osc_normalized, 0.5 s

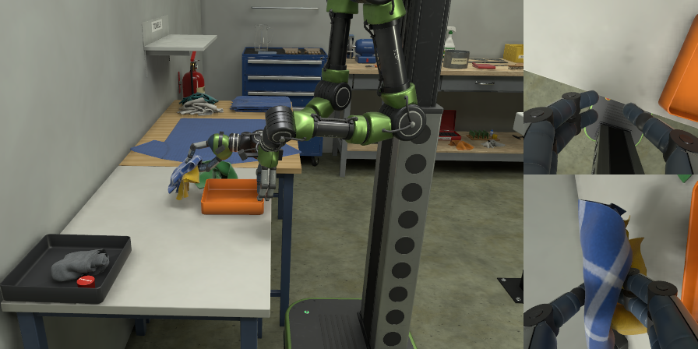R 564 -12 130, 81 -1 -59, -59 1 -81, 5, tips 0 -19 144, 12 3 146, -12 2 145. L 337 207 132, 12 0 -99, 24 -97 3, 26, tips 0 22 146, 12 -22 147, -12 -21 147. Base. Camera 339 1467 686, 0 -93 -37, -100 0 1

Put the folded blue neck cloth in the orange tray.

[-0.185, -0.001, -0.094, 0.000, 0.000, 0.000, 1.00, 0.000, 0.000, 0.000, 0.000, 0.000, 0.000, 0.000, 0.000, 0.000, 0.000, 0.000, 0.000, 0.000, 0.000, 0.000, 0.59, 0.000, 0.000, 0.000, 0.000, 0.000, 0.000, 0.000, 0.000, 0.000, 0.000, 0.000, 0.000]
